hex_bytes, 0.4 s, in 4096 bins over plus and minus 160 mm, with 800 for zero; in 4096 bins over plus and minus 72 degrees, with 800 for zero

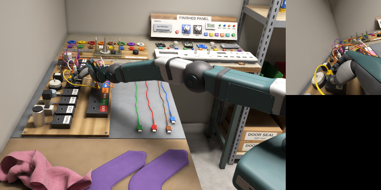R -271 543 1079, -88 47 -3, -5 -3 100, 6, tips 15 31 125, 16 60 126, 7 45 64. Base. Camera 608, 3 49 87, 100 -6 0

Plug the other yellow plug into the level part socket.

7F48028158067EA7F9FFF7FC8307EA8077CB7E7800800800800800800
